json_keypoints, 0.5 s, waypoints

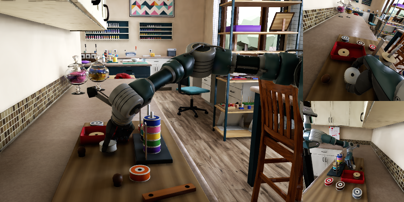R 680 -5 44, 41 1 -91, 4 -100 1, 49, tips 15 14 124, 24 77 126, 6 79 125, -10 42 56, -22 41 51. Base. Camera 373 745 366, 21 -95 -22, -98 -21 0
{"arm": {"points": [631.5, -6.8, 153.4, 678.8, 29.1, 43.5, 681.6, -39.9, 43.9], "thumb": [14.9, 13.9, 124.4], "index": [23.5, 77.4, 125.7], "middle": [6.2, 78.5, 125.3], "ring": [-10.3, 41.9, 56.3], "little": [-21.7, 41.4, 51.2]}, "base": [0.0, 0.0, 0.000]}

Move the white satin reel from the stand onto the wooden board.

{"arm": {"points": [630.7, -7.4, 140.0, 678.5, 21.5, 30.4, 680.7, -33.0, 30.5], "thumb": [14.9, 19.8, 124.4], "index": [23.5, 74.4, 125.7], "middle": [6.3, 75.4, 125.2], "ring": [-10.5, 42.1, 56.2], "little": [-21.0, 40.5, 51.8]}}
